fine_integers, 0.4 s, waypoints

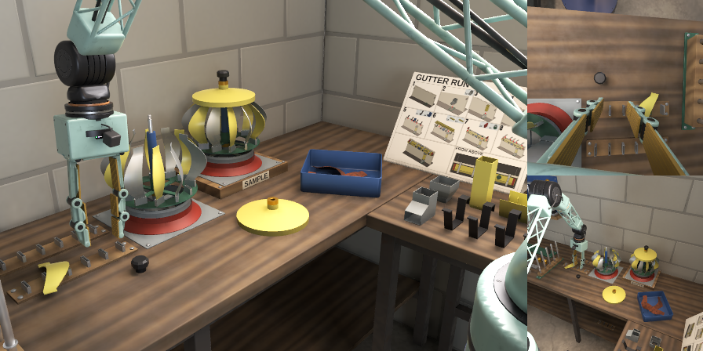R 851 174 866, -8 9 -99, 13 99 8, 58. Base. Camera -42 624 1371, 64 -67 -38, -73 -69 -1
85092,17428,86606,-1925,-30513,-1307,5797,0,0,0

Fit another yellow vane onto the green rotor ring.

89660,25689,85708,-3077,-29530,-1305,5794,2,2,1
